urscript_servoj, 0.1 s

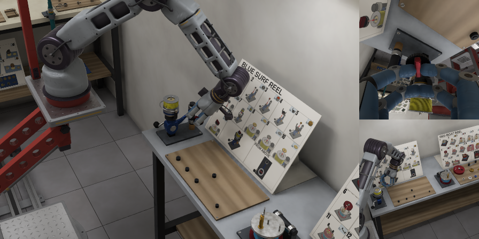R joints 46 49 92 11 75 92, 606 -301 111, -27 55 -79, -83 -55 -10, 4, tips 18 -11 130, 18 9 130, -18 6 129, -18 -6 129. Torso joints 481. Base. Camera -119 -1538 1105, 39 72 -58, 88 -47 1
servoj([0.7970, 0.8570, 1.6117, 0.2003, 1.3075, 1.6121])
rq_move(247)
set_thumb([0.018, -0.011, 0.130])
set_index([0.018, 0.009, 0.130])
set_middle([-0.018, 0.006, 0.129])
set_ring([-0.018, -0.006, 0.129])
set_torso([0.481])
set_base([0.000, 0.000, 0.0000])

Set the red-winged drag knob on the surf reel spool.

servoj([0.6991, 0.6894, 1.7429, -0.0026, 1.2766, 1.4271])
rq_move(255)
set_thumb([0.018, -0.004, 0.126])
set_index([0.018, -0.002, 0.125])
set_middle([-0.018, -0.002, 0.124])
set_ring([-0.018, 0.002, 0.124])
set_base([0.000, 0.000, 0.0001])
